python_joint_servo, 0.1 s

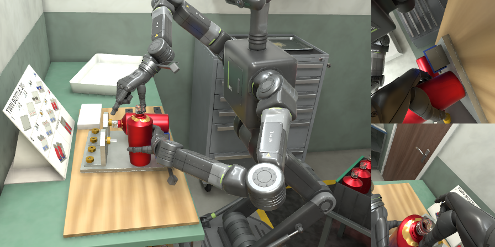R joints 132 11 -116 107 67 -45 86, 479 89 229, 18 10 -98, 86 46 21, 72, tips 15 -13 123, 16 105 124, 6 44 74, -10 40 66, -22 39 59. L joints 46 59 -60 114 128 -32 -150, 444 81 97, 73 -62 -29, 66 75 4, 70, tips 15 1 125, 21 -84 126, 4 -84 126, -13 -84 122, -28 -89 108. Torso joints 248. Base. Camera 554 1194 762, -21 -86 -46, -98 21 5
right.servo_j([2.306, 0.189, -2.032, 1.874, 1.173, -0.793, 1.503])
right.gripper.move(0.072)
right.move_thumb(0.015, -0.013, 0.123)
right.move_index(0.016, 0.105, 0.124)
right.move_middle(0.006, 0.044, 0.074)
right.move_ring(-0.010, 0.040, 0.066)
right.move_little(-0.022, 0.039, 0.059)
left.servo_j([0.808, 1.023, -1.042, 1.994, 2.239, -0.553, -2.623])
left.gripper.move(0.070)
left.move_thumb(0.015, 0.001, 0.125)
left.move_index(0.021, -0.084, 0.126)
left.move_middle(0.004, -0.084, 0.126)
left.move_ring(-0.013, -0.084, 0.122)
left.move_little(-0.028, -0.089, 0.108)
torso.move(0.248)
base.move(0.000, 0.000, 0.000)

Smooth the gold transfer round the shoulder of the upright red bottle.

right.servo_j([2.319, 0.196, -2.023, 1.875, 1.197, -0.797, 1.485])
right.gripper.move(0.071)
right.move_thumb(0.015, -0.012, 0.123)
right.move_ring(-0.010, 0.041, 0.066)
right.move_little(-0.021, 0.039, 0.059)
left.servo_j([0.812, 1.023, -1.046, 1.995, 2.235, -0.553, -2.617])
left.gripper.move(0.055)
left.move_thumb(0.014, -0.039, 0.122)
left.move_index(0.021, -0.063, 0.123)
left.move_middle(0.005, -0.072, 0.124)
left.move_ring(-0.012, -0.077, 0.122)
